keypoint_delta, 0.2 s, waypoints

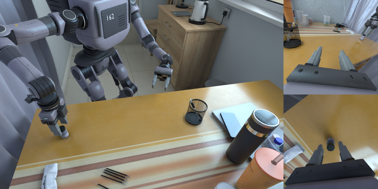R -317 561 423, 0 100 -1, 7 1 100, 50. L 110 548 689, -27 21 -94, -96 -1 27, 56. Camera 624, 2 66 75, 100 -3 0

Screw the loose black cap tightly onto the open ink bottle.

R501491500 L500500500500500500500500500
